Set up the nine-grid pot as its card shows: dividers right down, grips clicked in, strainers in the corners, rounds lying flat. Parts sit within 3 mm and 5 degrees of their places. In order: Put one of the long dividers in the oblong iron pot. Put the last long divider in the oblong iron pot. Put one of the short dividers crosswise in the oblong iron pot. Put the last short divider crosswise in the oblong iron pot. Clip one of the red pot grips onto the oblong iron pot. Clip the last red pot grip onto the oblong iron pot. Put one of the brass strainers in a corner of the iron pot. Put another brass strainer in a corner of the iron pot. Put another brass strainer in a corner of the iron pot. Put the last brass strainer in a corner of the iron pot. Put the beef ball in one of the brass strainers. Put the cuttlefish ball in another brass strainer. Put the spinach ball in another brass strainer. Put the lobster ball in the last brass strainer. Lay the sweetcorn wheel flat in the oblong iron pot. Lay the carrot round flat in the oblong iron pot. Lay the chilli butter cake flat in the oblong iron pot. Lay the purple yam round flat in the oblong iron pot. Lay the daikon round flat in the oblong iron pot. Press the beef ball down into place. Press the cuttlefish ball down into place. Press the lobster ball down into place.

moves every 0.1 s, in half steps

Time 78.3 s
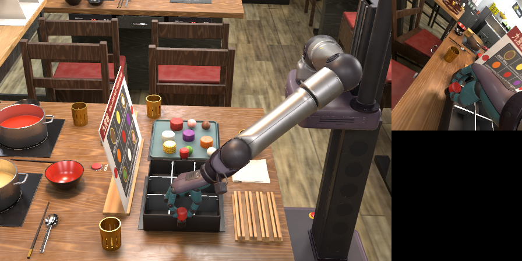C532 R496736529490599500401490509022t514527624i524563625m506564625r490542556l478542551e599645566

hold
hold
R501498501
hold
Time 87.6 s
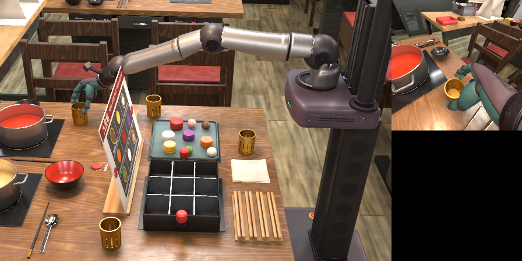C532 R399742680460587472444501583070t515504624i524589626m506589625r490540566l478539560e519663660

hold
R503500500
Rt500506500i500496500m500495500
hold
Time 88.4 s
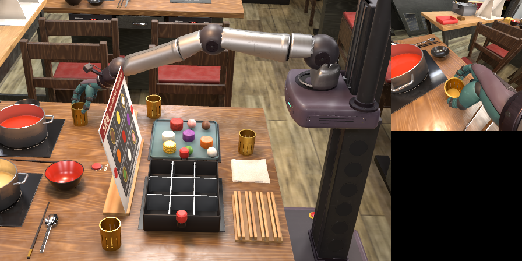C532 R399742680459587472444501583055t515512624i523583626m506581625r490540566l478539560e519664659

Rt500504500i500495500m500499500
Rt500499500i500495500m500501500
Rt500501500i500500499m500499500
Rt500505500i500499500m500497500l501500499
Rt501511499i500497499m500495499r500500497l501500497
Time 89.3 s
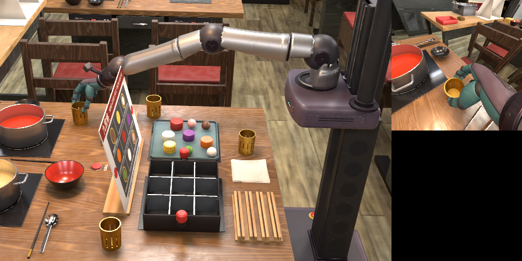C532 R399741680459587472444501583051t515514624i524580626m507580625r490540562l479539556e519663659

R526422496t500509499r500500497l500500498
R551404492r500500497l500500498
R584406483
R613420479500498500500r500501498l500501498
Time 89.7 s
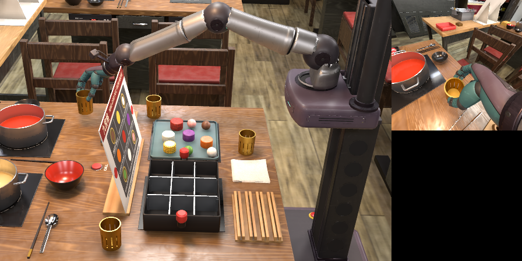C532 R407727678459587472444500583051t515514624i524580626m507580625r490540559l479539554e522644657

R635448473
R646468471500496500500
R651486467r499501499l500501499
R649494466499496499500
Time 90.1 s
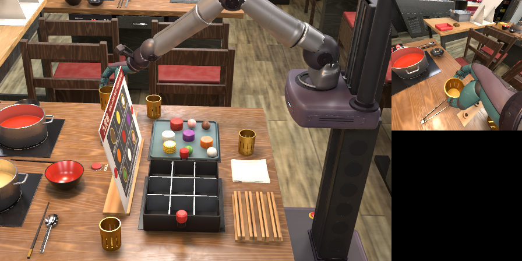C532 R430722674459587471442500582051t515514624i524580626m507580625r490541557l478541552e532622647

R648498459
R647500454r500501499l500501499
R643500444500498500500
R635500432500498500500e559462407
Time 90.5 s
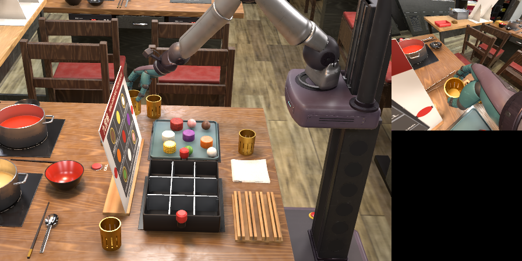C532 R453721666459587471441500581051t515514624i524580626m507580625r490542556l478542551e541611635

R622500415t501509499r500502499e560474396
R603500397499498499500e564484386
R580500380499496499500e566496382
R558500367e569508379
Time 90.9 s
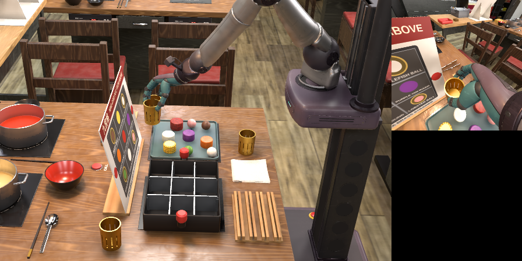C532 R470721650460587470440500580051t515514624i524580626m507580625r490543556l478542551e552608618

R540500359500494500500e572516382
R528500354500494500500e573522386
R521500352500492500500
R518498349500490500500
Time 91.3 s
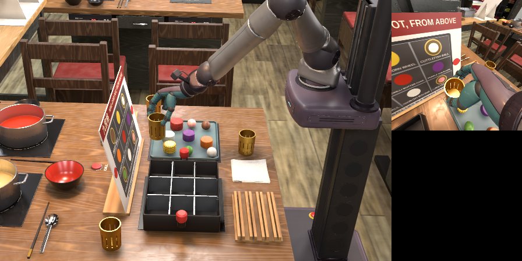C532 R474722626461587469437500578051t515514624i524580626m507580625r490543556l478542551e564610599

R520500351500490500500
R518498352500488500500
R521500358500488500500
R520504367500488500500
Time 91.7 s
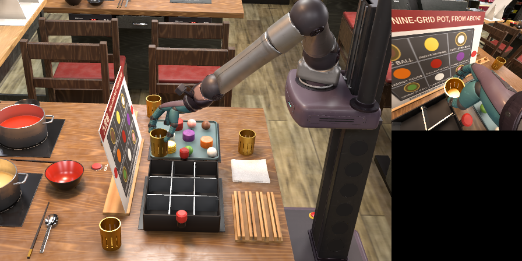C532 R477722605463587467433500574051t515514624i524580626m507580625r490543556l478542551e577616586

R519508392
R516510422
R509508457
R505504479499498501500
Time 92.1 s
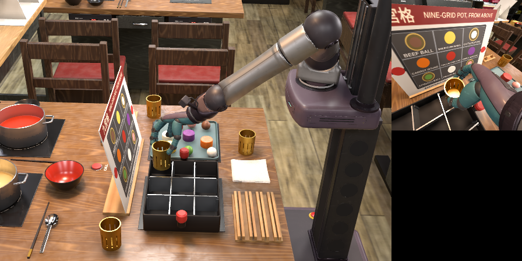C532 R480724589464587466431500572051t515514624i524580626m507580625r490543556l478542551e585621579

hold
hold
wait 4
R501498504
hold
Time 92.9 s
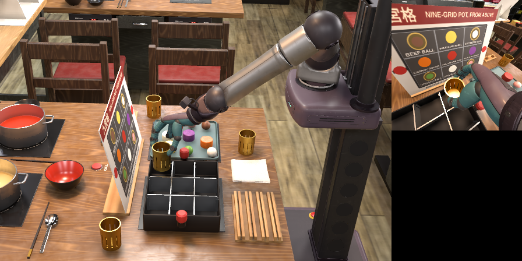C532 R480724589464587465430500572051t515514624i524580626m507580625r490543556l478542551e585622579

hold
hold
hold
R501514501
R500532503
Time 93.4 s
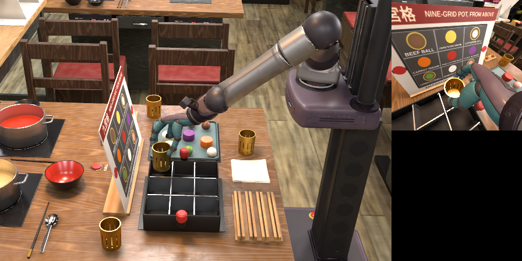C532 R480724589464587465430500572051t515514624i524580626m507580625r490543556l478542551e584622579

R500552503t502509499i499495499
R501562501
R501560501
R501552501
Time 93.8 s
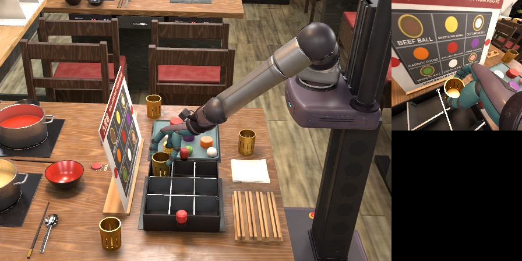C532 R480735589464587465430500572051t516513624i523580625m507580625r490543556l478542551e581629576

R503542503
R503532503
hold
R501508501
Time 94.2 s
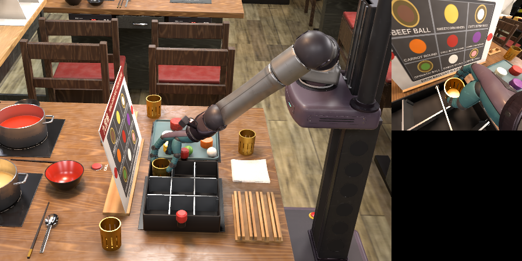C532 R480740589464587465430500572051t516513624i523580625m507580625r490543556l478542551e579633574

R501502501
Rt499509499
hold
hold
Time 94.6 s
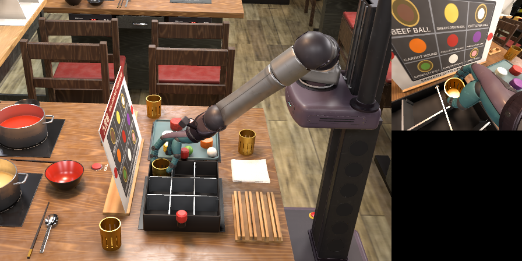C532 R480740589464586465430500572051t516513624i523580625m507580625r490543556l478542551e579634574

Rt500505500i500498500m500498500
Rt501500500i500501500m500499500
Rt501498500i500502500m500502500
Rt501496500i500504500m500504500
Rt500494500i500507500m500508500r500499502l500499501
Rt499494500i500505500m500506500r500496504l501498505
Rt499497500r500499505l500499503
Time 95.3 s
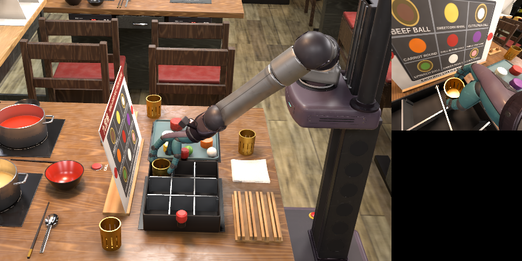C532 R480740589464587465430500572064t516507624i524587625m507587625r490542557l478541552e579634574

Rr500499503l501499506
R501488501r500501505
R501468501l501499504
R500448518
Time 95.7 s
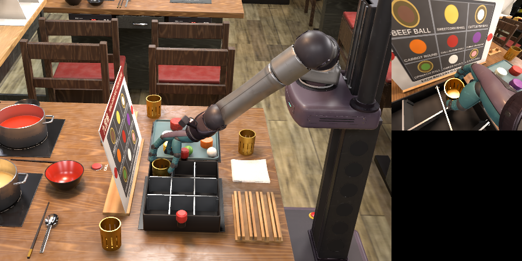C532 R479739589464587465430500572066t516506624i524587625m507587625r490541563l479540558e580633574

R497432548r500500502
R493432579503498497500t499498500i500502500m500502500
R490444603507492493500r500499501
R488460618515488489500r500499501
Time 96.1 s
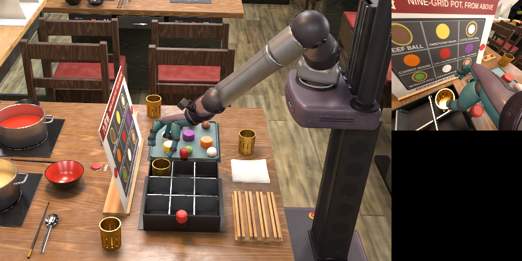C532 R478729599466587466429500571068t515505624i524588625m507589625r490541565l479539559e576621583

R486474631519484485500
R485484637519484485500
R484490641519484485500
R485494642518486487500
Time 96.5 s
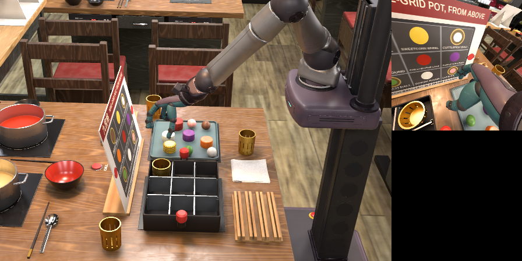C532 R476726620475593473423498564069t515504624i524589625m507589625r490540566l479539559e563611600

R485496642516486488500
R485496642516486488500
R484496644516486488500
R484496644516486488500
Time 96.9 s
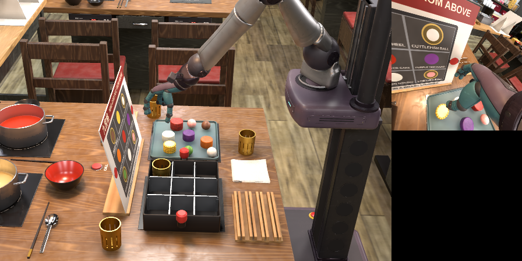C532 R473726640483596479419498559069t515504624i524589625m507589625r490540566l479539559e553606619

R485496642516488488500
R485496642516488488500
R485498642519486488500
R484500638521484487500
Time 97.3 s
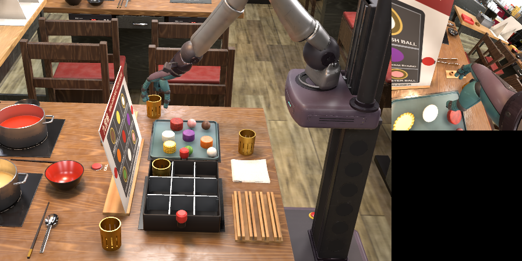C532 R470726666492599489414499552069t515504624i524589625m507589625r490540566l479539559e548604639

R486504631524482484500
R487510624519484485500
R488520618
R490530603
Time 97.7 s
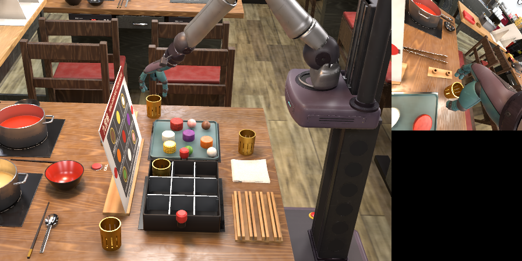C532 R467727687500600499410500544069t515504624i524589625m507589625r490540566l479539559e545606657

R494536575
R498532542
R500520518
hold
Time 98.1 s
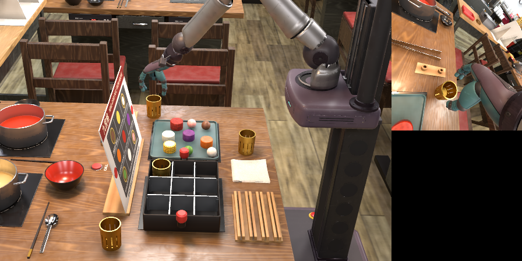C532 R466733697501600500410501543069t515504624i524589625m507589625r490540566l479539559e542611665

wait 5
R501500499
hold
hold
R501498499
